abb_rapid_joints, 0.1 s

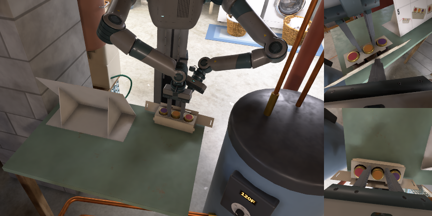R joints 87 8 -116 90 -94 63 102, 564 27 73, 0 0 -100, -31 -95 0, 53. L joints 66 38 -121 129 -7 -57 -93, 477 50 57, 55 -49 -68, -67 -75 0, 0. Torso joints 910. Base. Camera 1497 -34 951, -75 -1 -67, -4 100 3
T_ROB_R: MoveAbsJ [86.6,7.9,-116.3,90.1,-93.8,63.2,101.7], vmax, fine, tool0;
T_ROB_R: g_MoveTo 53.0;
T_ROB_L: MoveAbsJ [66.3,38.0,-120.9,128.9,-6.9,-57.2,-93.2], vmax, fine, tool0;
T_ROB_L: g_MoveTo 0.0;
Set_torso [910.2];
Set_base [0.0,0.0,0.0];

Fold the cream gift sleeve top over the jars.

T_ROB_R: MoveAbsJ [86.3,8.0,-116.5,89.6,-94.1,62.9,101.4], vmax, fine, tool0;
T_ROB_L: MoveAbsJ [66.4,38.0,-120.8,128.8,-6.9,-57.1,-93.2], vmax, fine, tool0;
T_ROB_L: g_MoveTo 0.5;
Set_base [0.1,0.0,0.0];
